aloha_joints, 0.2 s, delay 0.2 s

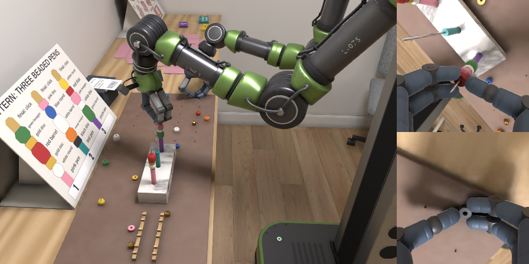R joints 20 -1 100 34 -71 126, 506 -309 13, 6 3 -100, -86 -50 -7, 7, tips 0 -12 130, 12 13 131, -12 11 131. L joints -18 27 87 10 -98 151, 574 65 143, -25 27 -93, 60 -71 -37, 5, tips 0 11 129, 12 -12 130, -12 -11 130. Torso joints 650. Base. Camera 423 858 666, 5 -82 -57, -100 -6 0
[-0.316, 0.468, 1.519, 0.182, -1.714, 2.642, 0.04, 0.000, 0.011, 0.129, 0.012, -0.012, 0.130, -0.012, -0.011, 0.130, 0.357, -0.026, 1.751, 0.601, -1.236, 2.202, 0.05, 0.000, -0.012, 0.130, 0.012, 0.013, 0.131, -0.012, 0.011, 0.131, 0.650, 0.000, 0.000, 0.000]

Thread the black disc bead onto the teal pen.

[-0.317, 0.466, 1.522, 0.180, -1.713, 2.641, 0.03, 0.000, 0.010, 0.128, 0.012, -0.010, 0.129, -0.012, -0.010, 0.130, 0.357, -0.025, 1.760, 0.600, -1.245, 2.207, 0.03, 0.000, -0.010, 0.128, 0.012, 0.013, 0.130, -0.012, 0.010, 0.130, 0.650, 0.000, 0.000, 0.000]
